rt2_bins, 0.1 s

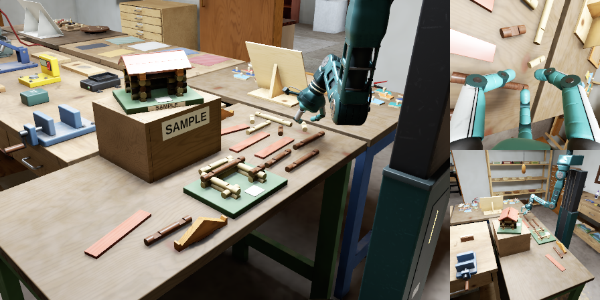R 382 -269 94, 41 -44 -80, -19 -90 40, 38, tips 0 -28 152, 23 14 152, -23 13 152. Base. Camera -366 979 648, 61 -66 -44, -73 -68 1

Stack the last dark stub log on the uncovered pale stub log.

0 136 127 128 112 144 154 190 128 128 128 128 128 128 128 128 128 128 128 128
